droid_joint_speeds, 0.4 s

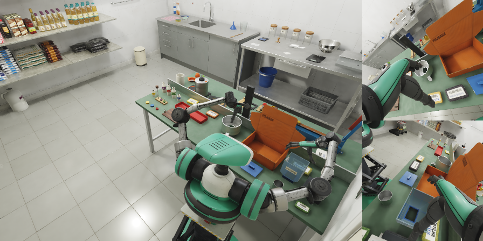R joints 116 52 -86 59 131 -105 -55, 535 -310 1032, -30 5 -95, 18 98 0, 96, tips 15 -36 106, 21 130 107, 4 130 108, -13 130 105, -30 122 87. L joints 143 41 -84 98 93 -97 58, 493 116 1193, 0 0 -100, -100 0 0, 96, tips 15 12 123, 21 -106 124, 4 -106 125, -13 -107 122, -28 -104 102. Torso joints 169. Base. Camera -592 -270 2076, 61 47 -63, 59 -81 -3

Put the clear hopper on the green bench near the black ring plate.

[-0.10, 0.07, 0.01, 0.11, -0.03, 0.11, -0.05, 0.00, 0.001, 0.007, 0.008, 0.000, -0.011, 0.008, 0.000, -0.012, 0.009, 0.000, -0.011, 0.009, 0.004, -0.006, 0.008, 0.00, 0.00, 0.00, 0.00, 0.00, 0.00, 0.00, 0.00, 0.000, 0.000, 0.000, 0.000, 0.000, 0.000, 0.000, 0.000, 0.000, 0.000, 0.000, 0.000, 0.000, 0.000, 0.000, 0.000, 0.000, 0.000, 0.000]
